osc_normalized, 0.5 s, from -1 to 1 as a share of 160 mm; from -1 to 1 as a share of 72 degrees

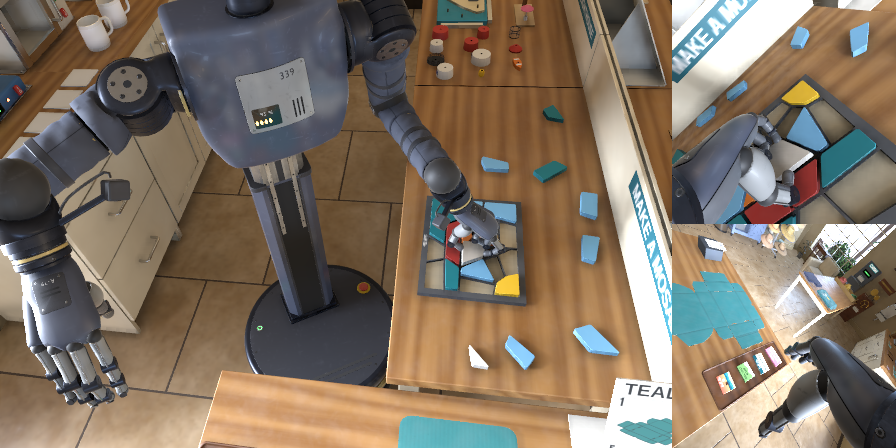R 481 -337 405, 0 0 -100, 100 0 0, 96, tips 15 -12 123, 21 106 124, 4 106 125, -13 107 122, -28 104 102. L 311 325 12, -2 -12 -99, -62 -78 10, 27, tips 16 -19 107, 16 -76 107, 6 -45 63, -10 -42 56, -22 -42 51. Base. Camera 882 -132 978, -62 17 -76, 36 93 -9

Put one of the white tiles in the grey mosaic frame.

[0.000, 0.000, 0.000, 0.000, 0.000, 0.000, -1.00, 0.000, 0.000, 0.000, 0.000, 0.000, 0.000, 0.000, 0.000, 0.000, 0.000, 0.000, 0.000, 0.000, 0.000, 0.000, 0.003, 0.000, 0.095, 0.000, 0.000, 0.000, 0.32, -0.006, 0.067, 0.032, -0.013, -0.067, 0.030, 0.000, 0.000, 0.000, 0.000, 0.000, 0.000, 0.000, 0.000, 0.000, 0.000, 0.000, 0.000]
